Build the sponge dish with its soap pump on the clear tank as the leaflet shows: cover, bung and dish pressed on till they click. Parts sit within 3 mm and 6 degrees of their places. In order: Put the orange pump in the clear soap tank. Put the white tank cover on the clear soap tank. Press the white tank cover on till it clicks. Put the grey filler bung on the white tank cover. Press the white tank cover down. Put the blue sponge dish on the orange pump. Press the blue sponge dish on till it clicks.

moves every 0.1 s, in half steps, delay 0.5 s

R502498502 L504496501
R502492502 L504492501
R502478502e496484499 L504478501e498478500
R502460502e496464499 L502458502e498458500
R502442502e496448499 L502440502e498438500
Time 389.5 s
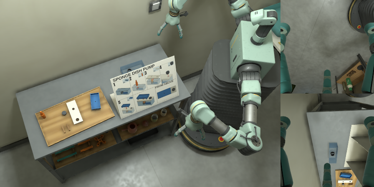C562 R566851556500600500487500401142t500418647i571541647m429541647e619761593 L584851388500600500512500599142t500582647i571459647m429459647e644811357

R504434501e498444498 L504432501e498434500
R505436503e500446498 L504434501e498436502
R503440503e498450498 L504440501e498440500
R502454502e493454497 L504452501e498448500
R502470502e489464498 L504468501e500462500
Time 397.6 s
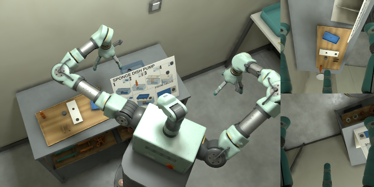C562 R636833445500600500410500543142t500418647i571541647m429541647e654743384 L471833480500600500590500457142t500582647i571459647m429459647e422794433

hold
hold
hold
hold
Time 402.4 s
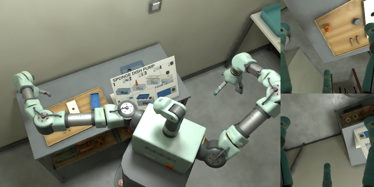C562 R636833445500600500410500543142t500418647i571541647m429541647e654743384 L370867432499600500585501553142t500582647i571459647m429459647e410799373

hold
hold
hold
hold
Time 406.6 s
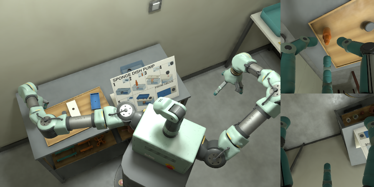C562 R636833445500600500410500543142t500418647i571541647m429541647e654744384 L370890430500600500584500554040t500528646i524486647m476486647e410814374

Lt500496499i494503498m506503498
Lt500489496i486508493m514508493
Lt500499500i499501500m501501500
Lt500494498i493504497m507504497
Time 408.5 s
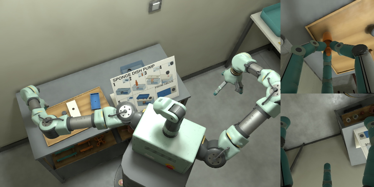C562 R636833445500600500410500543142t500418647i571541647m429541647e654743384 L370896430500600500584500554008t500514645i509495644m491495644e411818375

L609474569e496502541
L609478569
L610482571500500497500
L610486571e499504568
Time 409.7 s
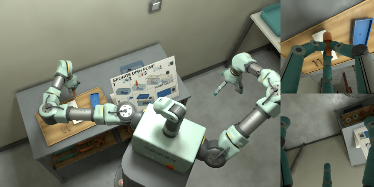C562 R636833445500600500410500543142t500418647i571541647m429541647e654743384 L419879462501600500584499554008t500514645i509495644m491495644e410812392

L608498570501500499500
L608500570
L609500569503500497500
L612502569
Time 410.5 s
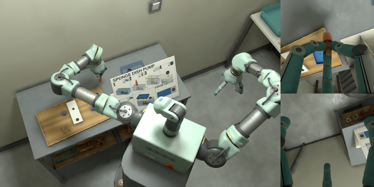C562 R636833445500600500410500543142t500418647i571541647m429541647e654743384 L457879488501600501584498554008t500514645i509495644m491495644e419804429

L604506566e601492581
L594506558501500499500e595502568
L572504543
L549502529
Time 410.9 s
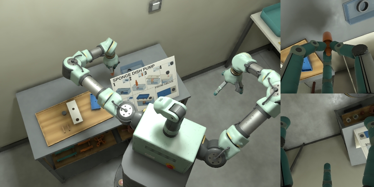C562 R636833445500600500410500543142t500418647i571541647m429541647e654743384 L476880501502600502584497554008t500514645i509495644m491495644e432799448

hold
L508496503
L500496497501500499500
L500496497
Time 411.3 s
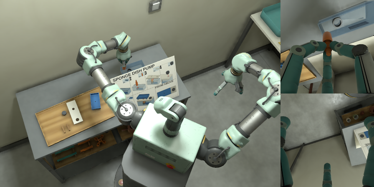C562 R636833445500600500410500543142t500418647i571541647m429541647e654743384 L495882514502600502584497554008t500514645i509495644m491495644e449798463

hold
L503498497
L503506497
L503520497
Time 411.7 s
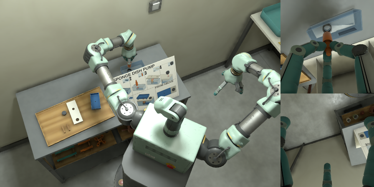C562 R636833445500600500410500543142t500418647i571541647m429541647e654743383 L501882518503600502584497554008t500514645i509495644m491495644e455798467

L502542496
L503558497
L502558496
L503546497
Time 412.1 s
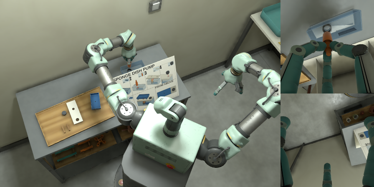C562 R636833445500600500410500543142t500418647i571541647m429541647e654743383 L501883518503600502584496554008t500514645i509495644m491495644e455798466

L502534496
L502526496
L499522496
L500518497
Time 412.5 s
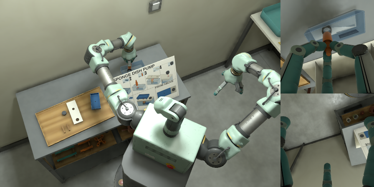C562 R636833445500600500410500543142t500418647i571541647m429541647e654743383 L501889518503600502584496554008t500514645i509495644m491495644e457802467

hold
hold
hold
Lt500491496i490506494m510506494
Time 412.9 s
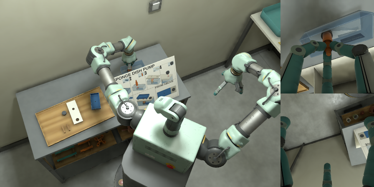C562 R636833445500600500410500543142t500418647i571541647m429541647e654743383 L502897518503600502584496554008t500514645i509495644m491495644e458806468

L500496497t500499500i499500500m501500500
Lt500502500i501499500m499499500
Lt500503500i502499500m498499500
Lt500504500i503499500m497499500
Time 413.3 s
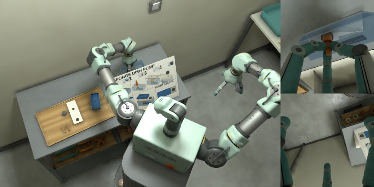C562 R636833445500600500410500543142t500418647i571541647m429541647e654743383 L502899518504600502584496554007t500514645i509495644m491495644e459807468

L502496496t500509501i509495501m491495501
L502484496t500517501i517490502m483490502
L502466496t500524501i523487502m477487502
L494438490t500527500i525485501m475485501
L483418481t500526500i524486500m476486500
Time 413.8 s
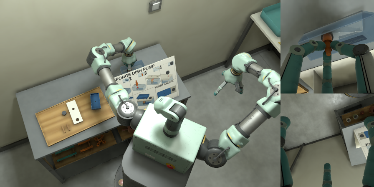C562 R636833445500600500410500543142t500418647i571541647m429541647e654743384 L502899518503600502584496554012t500516645i511494644m489494644e459807468

L454422458500502500500t500516500i517490500m483490500
L430444433499504501500
L408472414t500502500
L404490409499504501500
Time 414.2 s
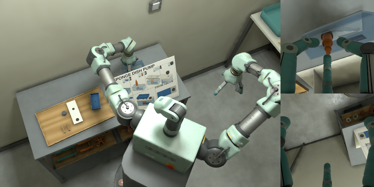C562 R636833445500600500410500543142t500418647i571541647m429541647e654743383 L502898518504600502584496554047t500534646i526485646m474485646e458806468

L402504408499504501500
L405510408499506501500
L406514409
L405516411499504501500
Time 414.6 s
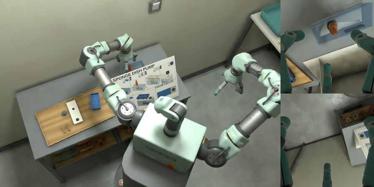C562 R636833445500600500410500543142t500418647i571541647m429541647e654743383 L495885512503600503584496553099t500558647i549472647m451472647e448800462

L405520411499504501500
L404520409499504501500
L405520408500504503500e450526389
L405520411500504503500
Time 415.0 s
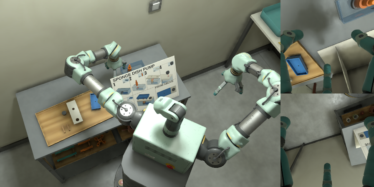C562 R636833445500600500410500543142t500418647i571541647m429541647e654743384 L476886494503600502586497551101t500559647i551471647m449471647e427802442

L406520409499506501500
L405522411
L404520409499504501500e478508391
L405518411500504503500e484504391
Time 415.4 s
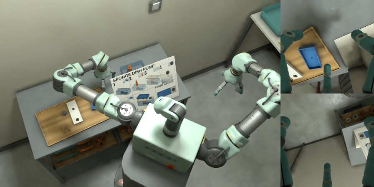C562 R636833445500600500410500543142t500418647i571541647m429541647e654743384 L459890479502600501587497549101t500559647i551471647m449471647e416806422

L404516409500504503500e491502396
L405514411500504503500e495494398
L409512415499504501500e500492412
L418510423499504501500e503494425
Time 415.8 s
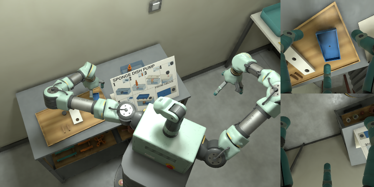C562 R636833445500600500410500543142t500418647i571541647m429541647e654743384 L444893465502600501589498546101t500559647i551471647m449471647e411808406

L436506439e503490446
L457504458e504496465
L480500478e501494483
Le500498494
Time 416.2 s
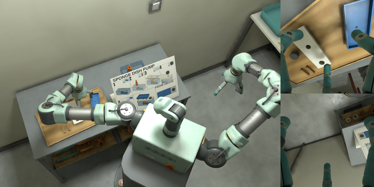C562 R636833445500600500410500543142t500418647i571541647m429541647e654743384 L427897449501600501590499544101t500559647i551471647m449471647e409809387

L499498496
hold
hold
L500508497t500497500i497501500m502501500
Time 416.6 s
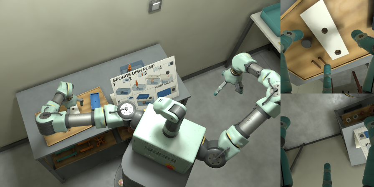C562 R636833445500600500410500543142t500418647i571541647m429541647e654744384 L415899438500600500591500542101t500559647i551471647m449471647e410807375

L501522499500502500500t500494500i495503500m505503500
L500542500t500497500i498501500m502501500
L500554500t500496500i496502500m504502500
L499552499t500499500e502534514
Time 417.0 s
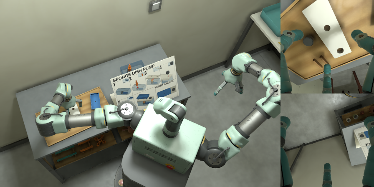C562 R636833445500600500410500543142t500418647i571541647m429541647e654744384 L414899437500600500591500542101t500559647i551471647m449471647e410807374

L500540497t500498500
L502522496t500501500i498501500m502501500
Lt500495500i491505499m509505499
Lt500499500i500501500m501500500
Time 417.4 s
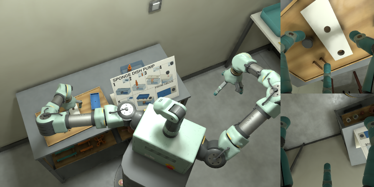C562 R636833445500600500410500543142t500418647i571541647m429541647e654744384 L414902437500600500591500542093t500554647i547473647m452473647e410809376

Lt500494500i494504500m506503500
Lt500497500i501500500m499500500
Lt500496500i499501500m501501500
Li496502500m504503500
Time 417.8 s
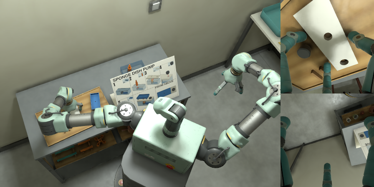C562 R636833445500600500410500543142t500418647i571541647m429541647e654743384 L413911437500600500591500542089t500553647i545474647m455474647e410813378

Lt500492499i489507498m511507498
Lt500487498i483510497m517510497
Lt500486498m514509497
Lt500482497i489510497m510510497
Lt500484497i491509497m508509497
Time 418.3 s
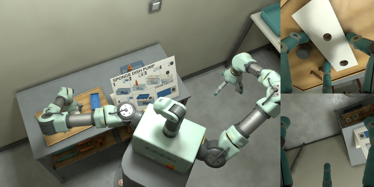C562 R636833445500600500410500543142t500418647i571541647m429541647e654743384 L414911437500600500591500542079t500548647i541476646m460476646e410814378

Lt500483497i492509497m509510497
Li492510497
hold
hold
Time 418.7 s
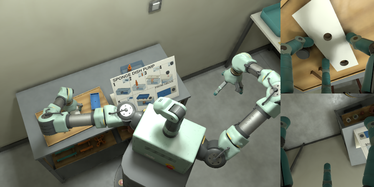C562 R636833445500600500410500543142t500418647i571541647m429541647e654743384 L414911437500600500591500542064t500548647i529479645m471479645e410814378

L501486499
L504470502501498501500
L516446512501492501500
L532428525500484500500e497476508
L554420543500476500500e496480525
L570424555500468500500e496488544
L584436568500462500500e497500566
L590448572500458500500m507511497e499504581
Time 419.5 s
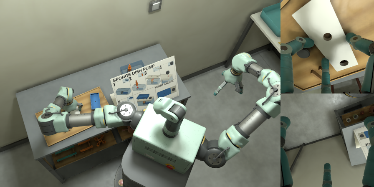C562 R636833445500600500410500543142t500418647i571541647m429541647e654743384 L414908437500600500591500542063t500547646i528479645m472479645e410811377

L594458577500456500500e503508594
L596466575500456500500e508508603
L596472575501456499500e516506611
L596476575501456499500e521498615
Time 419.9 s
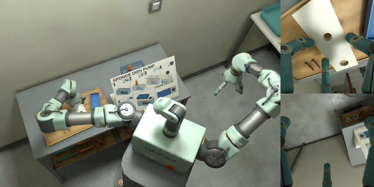C562 R636833445500600500410500543142t500418647i571541647m429541647e654743384 L423896445500600500583500556062t500547646i528479645m472479645e409809383

L594480577501456499500e528488619
L594482577500456500500e536478626
L594486577500456500500i493511497m507512497e546468630
L597488577500456500500
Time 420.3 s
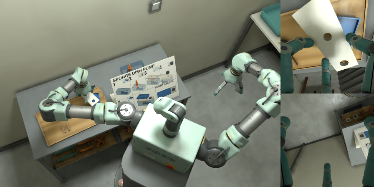C562 R636833445500600500410500543142t500418647i571541647m429541647e654743384 L437889457499600500568500573062t500547646i528479645m472479645e410810395

L596490575501456499500
L596492575501456499500
L593494575501456499500
L596498575501456499500
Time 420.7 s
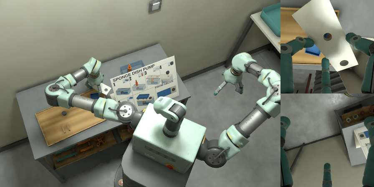C562 R636833445500600500410500543142t500418647i571541647m429541647e654743384 L454886471500600500546500589062t500547646i528479645m472479645e414809416

L597498577501456499500
L596500575501456499500
L594502577500456500500
L593506575500456500500
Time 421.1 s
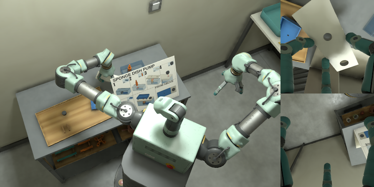C562 R636833445500600500410500543142t500418647i571541647m429541647e654743384 L471885485500600500521500598062t500548646i528479645m472479645e424802438

L589508571500458500500i494512497
L583506563503462500500
L562504546503472500500
L542502530503482500500
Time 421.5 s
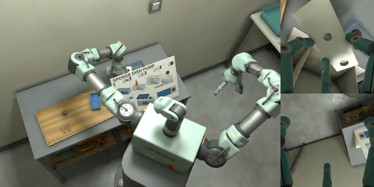C562 R636833445500600500410500543142t500418647i571541647m429541647e654743384 L488885500500600500494500600062t500548646i528479645m472479645e439800455

L520500514501490499500
hold
hold
Lm506513497
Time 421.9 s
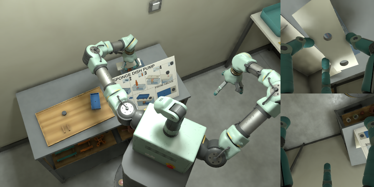C562 R636833445500600500410500543142t500418647i571541647m429541647e654743384 L503887513500600499469501595062t500548646i528479645m472479645e456801467

hold
hold
L500504497
L499510496501500501500
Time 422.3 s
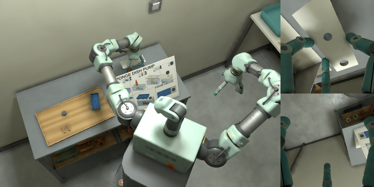C562 R636833445500600500410500543142t500418647i571541647m429541647e654743383 L509888517500600500460500592062t500548646i528479645m472479645e462803470

L499520496
L500522497
L502522496
L502518496e512510505
Le514502507
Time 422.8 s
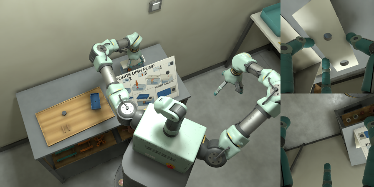C562 R636833445500600500410500543142t500418647i571541647m429541647e654743383 L509888517500600500460500592062t500548646i528480645m472480645e462803470

L500502497
hold
hold
hold
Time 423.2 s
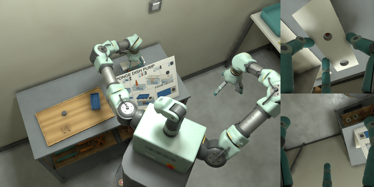C562 R636833445500600500410500543142t500418647i571541647m429541647e654743383 L508892517500600500460499592062t500548646i528480645m472480645e463805470

hold
L499498496
hold
L499502496i495512497m506512497
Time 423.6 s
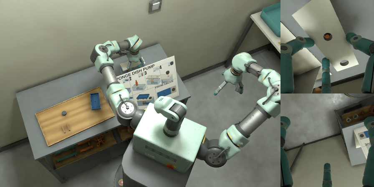C562 R636833445500600500410500543142t500418647i571541647m429541647e654743383 L509894517500600501460499592062t500548646i528480645m472480645e464805471

L500504497
L500508497
L500510497
L502510496
L502510496
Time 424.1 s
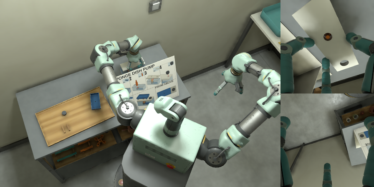C562 R636833445500600500410500543142t500418647i571541647m429541647e654743384 L508894517500600501460499592062t500548646i528480645m472480645e463805471

L502508496
L500508497
L500508497
L500508497
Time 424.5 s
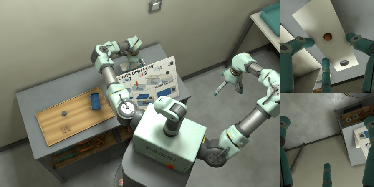C562 R636833445500600500410500543142t500418647i571541647m429541647e654743384 L508896517500600501460499592062t500548646i528480645m472480645e464806471

hold
hold
Lt500487498i495507498m504509498
L500498497t500495500i499503500m501503500
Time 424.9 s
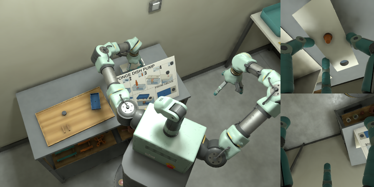C562 R636833445500600500410500543142t500418647i571541647m429541647e654743384 L508899517500600501460499592062t500548646i528480645m472480645e464807471

Lt500501500i501500500m499500500
Lt500502500i502499500m498499500
Lt500503500i503499500m497499500
Lt500503500i504498500m496498500
Lt500510500i518492501m482492501
L503494497t500507500i516494501m483494501
L502486496t500502500m488496501
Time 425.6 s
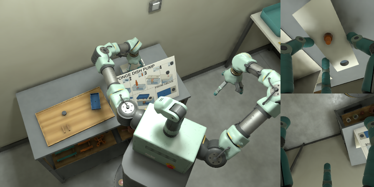C562 R636833445500600500410500543142t500418647i571541647m429541647e654743384 L508899517500600501460499592065t500550647i529479645m471479645e464808471

L501476499t500496500i505499500
L495470507m498500500
L489468518
L480476531
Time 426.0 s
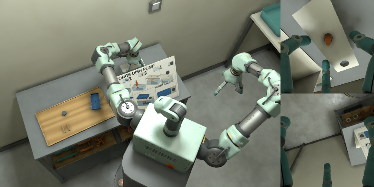C562 R636833445500600500410500543142t500418647i571541647m429541647e654743384 L508900517500600501460499592085t500557647i539474646m461474646e464808471

L476486540
L478494535
L484496527
L492496515
